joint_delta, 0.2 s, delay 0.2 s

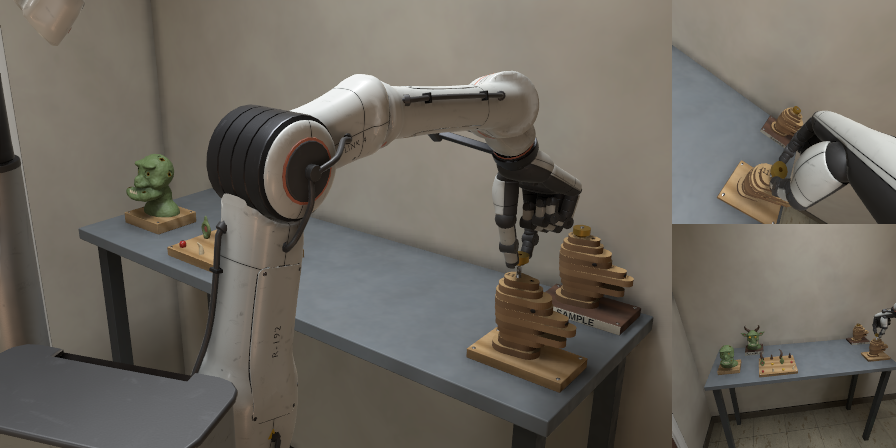R joints 25 3 94 -14 55 -16, 616 -228 1055, -1 0 -100, 92 -39 -1, 12, tips 22 44 176, 22 92 178, 9 63 91, -14 61 81, -31 59 73. Torso joints 384. Base. Camera -526 -307 1513, 89 30 -35, 32 -95 -1

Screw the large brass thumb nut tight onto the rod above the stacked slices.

R500500510506488503488t500505499i500495499m500500500r500500500l501500500 B500500500
